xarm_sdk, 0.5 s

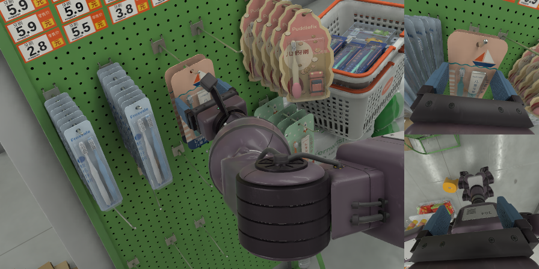R 389 7 1355, 0 0 -100, 0 -100 0, 94. L 608 469 1146, 100 -2 1, -2 -100 -1, 84. Camera -129 787 1721, 71 -29 -64, -51 -84 -18
right.set_servo_cartesian([389.0, 7.2, 1355.2, -180.0, 0.1, 0.1])
right.set_gripper_position(850)
left.set_servo_cartesian([607.9, 469.3, 1145.5, -37.7, -89.4, -143.3])
left.set_gripper_position(764)

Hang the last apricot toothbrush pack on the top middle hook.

right.set_servo_cartesian([388.4, 6.8, 1355.6, -180.0, 0.1, 0.1])
left.set_servo_cartesian([537.9, 469.0, 1139.8, -33.3, -89.4, -147.8])
left.set_gripper_position(832)
